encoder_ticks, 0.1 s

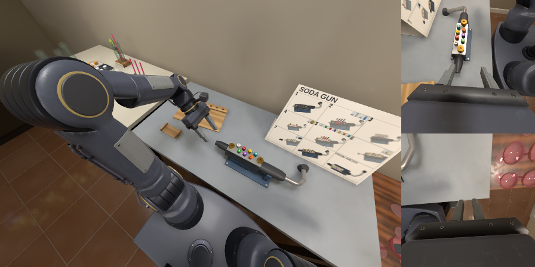R joints -11 -15 -33 108 -28 79 -17, 266 -420 182, 0 0 -100, -1 -100 0, 20. L joints 87 -6 69 117 29 75 -119, 324 178 175, 1 -69 -72, -100 0 0, 60. Torso joints 496. Base. Head 33 54. Camera 32 38 620, 49 31 -81, 54 -84 0
1918,1874,1674,3276,1735,2941,1859,20,3035,1984,2831,3383,2378,2896,698,60,496,0,0,2048,2418,2666

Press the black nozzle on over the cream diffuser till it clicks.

1918,1875,1673,3276,1736,2940,1858,20,2998,1914,2738,3370,2417,2981,653,60,496,0,0,2048,2418,2666
